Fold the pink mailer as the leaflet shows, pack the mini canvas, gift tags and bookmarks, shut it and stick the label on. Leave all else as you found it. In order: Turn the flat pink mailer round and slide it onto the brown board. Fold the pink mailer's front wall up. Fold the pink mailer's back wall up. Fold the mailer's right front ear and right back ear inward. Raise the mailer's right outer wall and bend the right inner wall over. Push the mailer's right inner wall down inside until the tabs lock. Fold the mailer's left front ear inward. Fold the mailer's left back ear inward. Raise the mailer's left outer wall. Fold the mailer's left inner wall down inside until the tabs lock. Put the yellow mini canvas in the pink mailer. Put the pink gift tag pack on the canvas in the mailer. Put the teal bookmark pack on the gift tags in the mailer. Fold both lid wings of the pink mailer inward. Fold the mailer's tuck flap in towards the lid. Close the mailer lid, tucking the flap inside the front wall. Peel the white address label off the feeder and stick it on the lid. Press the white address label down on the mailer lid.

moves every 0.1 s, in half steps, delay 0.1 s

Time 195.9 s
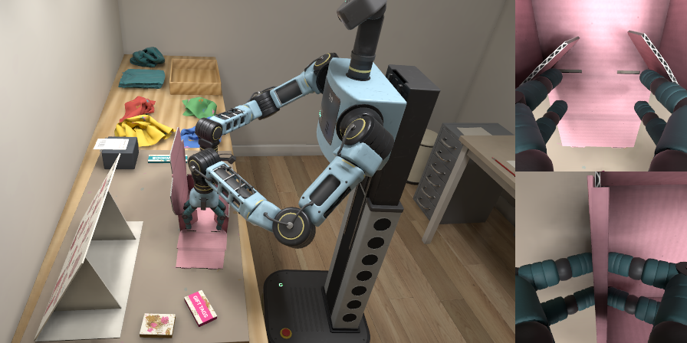C535 R476709527500600500503500400003t519490606i519509606m481509606r481491606e522656588 L478703475500600503600500505075t518545631i519454631m481455631r481545631e537660426

L495500545498502501500t500512499i500486498m500492500r500508500
Lt500509499i500489498
hold
Lt500506500i500492499m500496500r500504500
hold
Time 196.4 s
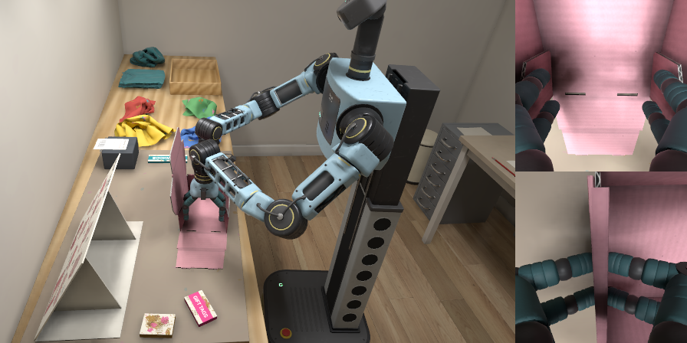C535 R476709527500600500503500400003t519490606i519509606m481509606r481491606e522656588 L477703483500600500600500504099t518558631i519443631m481446631r481554631e533660433

L500494500t500498500i500500499m500502500r500498500
L501460489i500502500
L501422475502500499500i500503500e485462463
L504414451513500500500t500496500i500504500e496448428
L509432433527500498500t500496501i500507501m500507501r500493501e520454405
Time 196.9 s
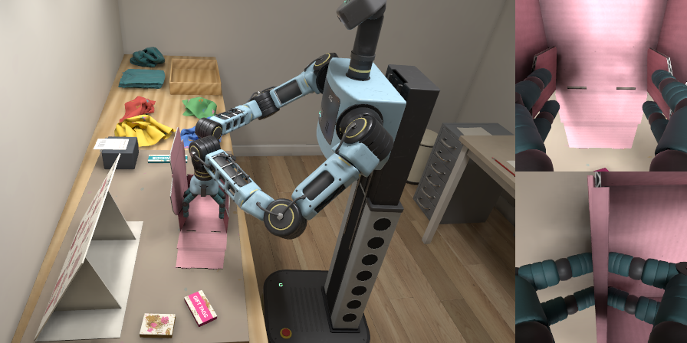C535 R476709528500600500503500400003t519490606i519509606m481509606r481491606e522656588 L477697482499600500600501504095t518556631i519445631m481447631r481553631e532658431

L514456419539500499500t500483501i500526500m500526500r500474500e551470397
L516470412546500499500t500473500i500541496m500542495r500458495
L516482412546500501500t500498500i500502500m500501500r500498500
L516488418546500501500t500511499i500482499m500481499r500519499
L513494430546500501500
